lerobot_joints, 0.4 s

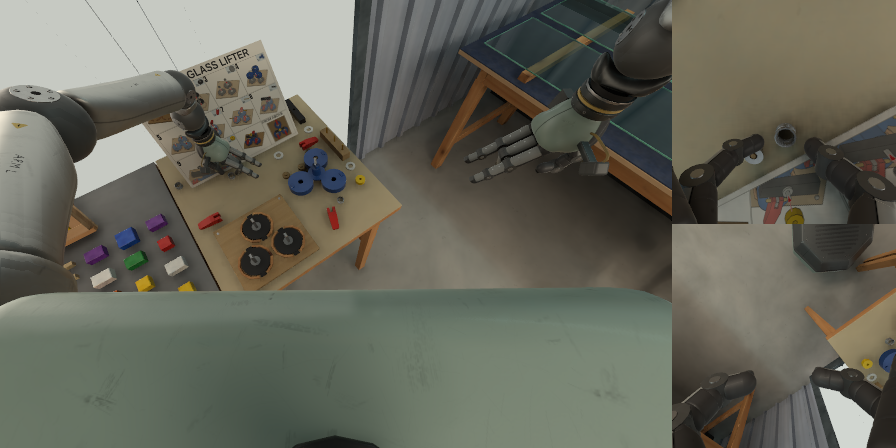R joints -18 129 17 127 -62 25 56, 411 -360 330, 0 0 -100, 0 100 0, 45, tips 0 -32 129, 23 101 131, 0 31 130, -23 101 131. L joints 81 30 -118 48 -58 18 20, 639 353 34, 0 -6 -100, 9 99 -6, 36, tips 0 28 145, 23 -102 129, 0 -26 147, -23 -103 129. Torso joints 882. Base. Camera 117 -1 727, 42 0 -91, -1 -100 0
{"right_j1.pos": -18.5, "right_j2.pos": 129.2, "right_j3.pos": 17.2, "right_j4.pos": 127.3, "right_j5.pos": -61.5, "right_j6.pos": 25.1, "right_j7.pos": 56.2, "right_grip.pos": 36, "right_thumb_x.pos": 0.0, "right_thumb_y.pos": -32.3, "right_thumb_z.pos": 129.1, "right_index_x.pos": 23.0, "right_index_y.pos": 100.6, "right_index_z.pos": 131.0, "right_middle_x.pos": 0.0, "right_middle_y.pos": 30.5, "right_middle_z.pos": 130.5, "right_ring_x.pos": -23.0, "right_ring_y.pos": 100.6, "right_ring_z.pos": 131.0, "left_j1.pos": 81.0, "left_j2.pos": 30.3, "left_j3.pos": -118.0, "left_j4.pos": 48.4, "left_j5.pos": -58.1, "left_j6.pos": 17.6, "left_j7.pos": 19.5, "left_grip.pos": 29, "left_thumb_x.pos": 0.0, "left_thumb_y.pos": 28.0, "left_thumb_z.pos": 144.9, "left_index_x.pos": 23.0, "left_index_y.pos": -101.9, "left_index_z.pos": 129.4, "left_middle_x.pos": 0.0, "left_middle_y.pos": -26.1, "left_middle_z.pos": 146.7, "left_ring_x.pos": -23.0, "left_ring_y.pos": -102.7, "left_ring_z.pos": 129.1, "t1.pos": 882.3, "forward.pos": 0.0, "left.pos": 0.0, "turn_left.pos": 0.0}

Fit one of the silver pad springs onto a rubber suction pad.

{"right_j1.pos": -18.4, "right_j2.pos": 129.2, "right_j3.pos": 17.2, "right_j4.pos": 127.3, "right_j5.pos": -61.5, "right_j6.pos": 25.1, "right_j7.pos": 56.2, "right_grip.pos": 36, "right_thumb_x.pos": 0.0, "right_thumb_y.pos": -31.9, "right_thumb_z.pos": 129.0, "right_index_x.pos": 23.0, "right_index_y.pos": 103.6, "right_index_z.pos": 128.1, "right_middle_x.pos": 0.0, "right_middle_y.pos": 30.8, "right_middle_z.pos": 130.6, "right_ring_x.pos": -23.0, "right_ring_y.pos": 103.6, "right_ring_z.pos": 128.1, "left_j1.pos": 79.9, "left_j2.pos": 29.6, "left_j3.pos": -118.2, "left_j4.pos": 46.8, "left_j5.pos": -57.4, "left_j6.pos": 17.9, "left_j7.pos": 19.2, "left_grip.pos": 29, "left_thumb_x.pos": 0.0, "left_thumb_y.pos": 28.6, "left_thumb_z.pos": 144.8, "left_index_x.pos": 23.0, "left_index_y.pos": -101.6, "left_index_z.pos": 129.7, "left_middle_x.pos": 0.0, "left_middle_y.pos": -27.0, "left_middle_z.pos": 146.6, "left_ring_x.pos": -23.0, "left_ring_y.pos": -102.5, "left_ring_z.pos": 129.2, "t1.pos": 882.3, "forward.pos": -0.1, "left.pos": 0.1, "turn_left.pos": 0.0}
